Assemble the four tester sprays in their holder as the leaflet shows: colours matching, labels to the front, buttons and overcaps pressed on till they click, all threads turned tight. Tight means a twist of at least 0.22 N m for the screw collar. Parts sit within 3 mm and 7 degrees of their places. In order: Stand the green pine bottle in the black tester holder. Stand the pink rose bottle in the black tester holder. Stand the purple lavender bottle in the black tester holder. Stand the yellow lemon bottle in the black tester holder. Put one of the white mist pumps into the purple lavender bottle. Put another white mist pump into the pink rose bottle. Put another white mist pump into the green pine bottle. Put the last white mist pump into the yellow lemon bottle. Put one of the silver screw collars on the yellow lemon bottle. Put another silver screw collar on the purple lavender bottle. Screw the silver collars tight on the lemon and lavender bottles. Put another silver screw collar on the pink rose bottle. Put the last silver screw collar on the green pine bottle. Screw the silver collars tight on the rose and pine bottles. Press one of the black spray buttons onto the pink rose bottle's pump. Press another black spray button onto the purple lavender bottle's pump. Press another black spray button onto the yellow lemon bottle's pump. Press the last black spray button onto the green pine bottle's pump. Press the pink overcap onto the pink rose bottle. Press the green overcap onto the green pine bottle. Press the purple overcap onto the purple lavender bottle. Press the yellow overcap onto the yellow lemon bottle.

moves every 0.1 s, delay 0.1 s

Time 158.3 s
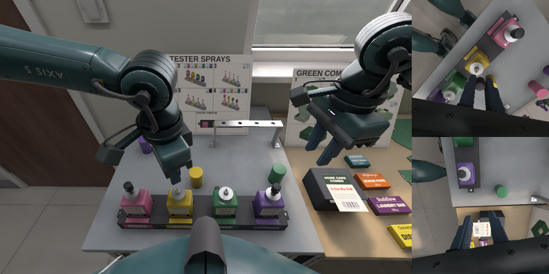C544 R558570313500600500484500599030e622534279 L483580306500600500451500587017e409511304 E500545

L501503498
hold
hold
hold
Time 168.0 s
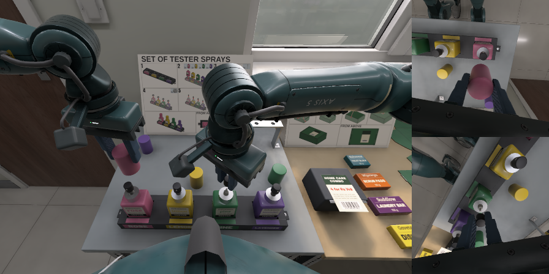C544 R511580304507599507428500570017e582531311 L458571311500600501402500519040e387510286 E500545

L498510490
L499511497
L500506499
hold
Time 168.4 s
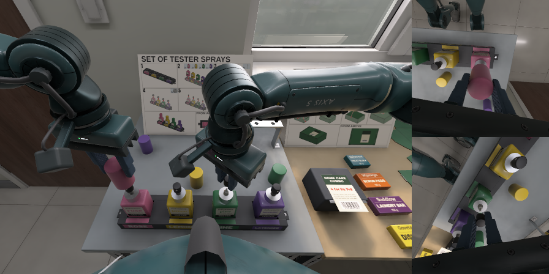C544 R511580304507599508428500570017e582531310 L457573305500600500402500519040e385511284 E500545

hold
hold
R500501500
R500503500
R500505500500499500500
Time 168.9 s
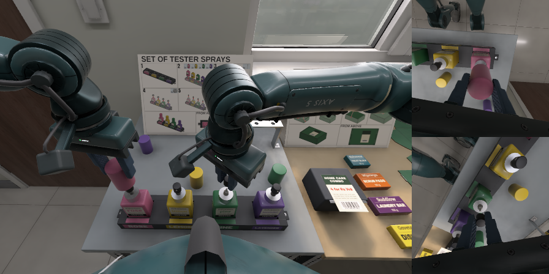C544 R511581304507599508428500570017e582531310 L457574305500600500402500519040e385511284 E500545

R500505500
R500505500
R500505500
R500506500
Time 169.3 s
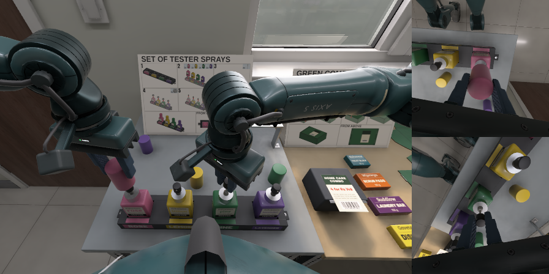C544 R511583304507599508428500569017e582532311 L457574305500600500402500519040e385511284 E500545

R500506500
R500506499
R500505499
R500505500
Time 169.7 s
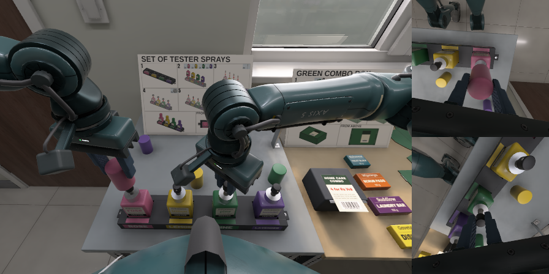C544 R511586304507599508428500569017e582534311 L457574305500600500402500519040e385511284 E500545

R500505500
R500505500
R500505500
R500505500
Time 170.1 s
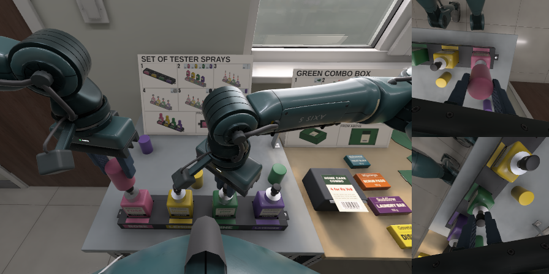C544 R511588304507599508428499569017e582535311 L457574305500600500402500519040e385511284 E500545

R500506500
hold
R500500500500500500500
hold
hold
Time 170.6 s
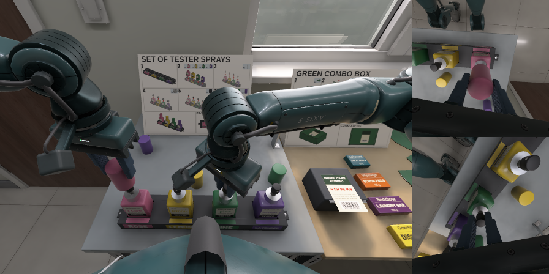C544 R511588304507599508428499569017e582535311 L457574305500600500402500519040e385511284 E500545

hold
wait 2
L500501500
L500505500
L499510500
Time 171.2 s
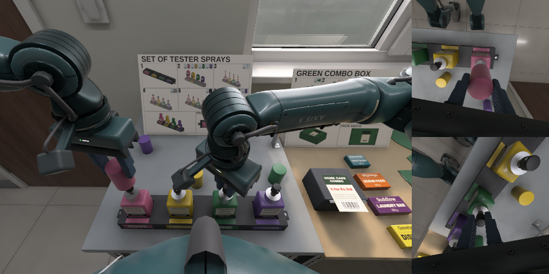C544 R511588304507599508428499569017e582535311 L457574305500600500402500519040e385511284 E500545

L499515500
L500518500
L500520501
L500520500
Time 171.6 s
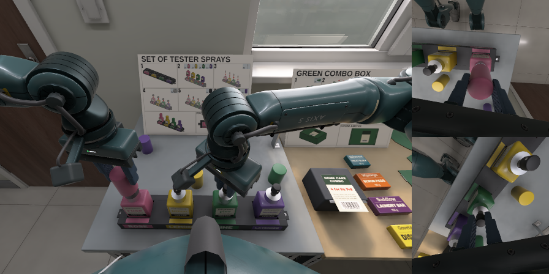C544 R511588304507599508428499569017e582535311 L457581305500600500402500519040e385514286 E500545

L500518500
L500515500
L500511500
L500508500
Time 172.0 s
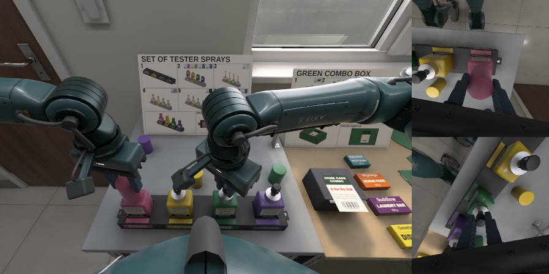C544 R511588304507599508428499569017e582535311 L457589305500600500402500519040e385518288 E500545

L500507500e501498501
L500506500e503499502
L500506500
hold
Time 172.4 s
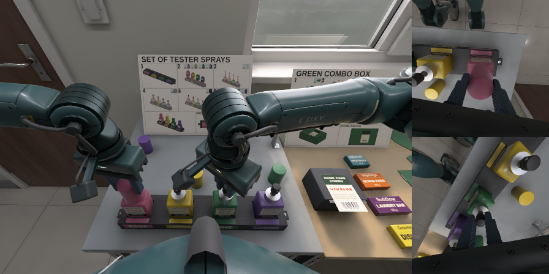C544 R511588304507599508428499569017e582535311 L457590305500600500402500519040e386518288 E500545

L499503500
L500500500
hold
L500500500
hold
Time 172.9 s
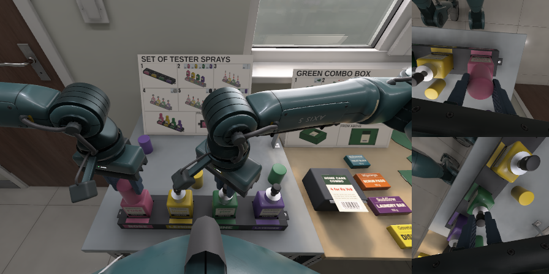C544 R511588304507599508428499569017e582535311 L457590305500600500402500519040e386518288 E500545

hold
R500500500500500500540 L500500500500500500516
hold
L500499500
hold
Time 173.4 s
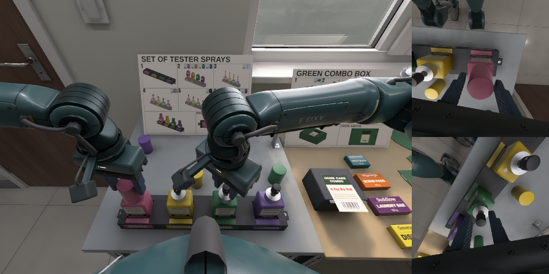C544 R511588304507599508428499569035e582535311 L457590305500600500402500519056e386518288 E500545

hold
hold
hold
hold
R500494500 L500494500
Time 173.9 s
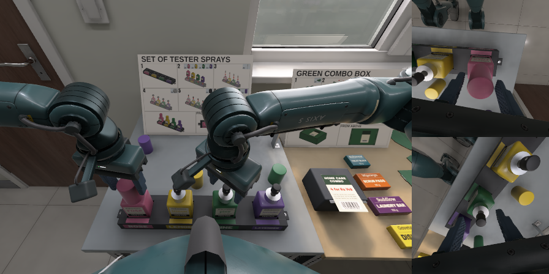C544 R511588304507599508428499569057e582535311 L457590305500600500402500519056e386518288 E500545

R501483501 L500482500
R506477504499500500500 L499475503
R515477510499500501500 L498476507500499500500
R525483517499499501500 L497484518500498500500
